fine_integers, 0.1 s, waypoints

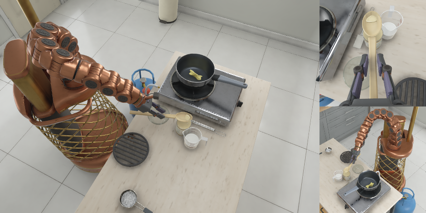R 422 -461 141, 64 -32 -70, -45 -90 0, 20. Camera 223 -995 1085, 18 51 -84, 94 -33 0
42241,-46116,14134,26696,-6312,11309,2011

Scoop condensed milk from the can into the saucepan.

43080,-44753,19338,26709,-6295,11257,0
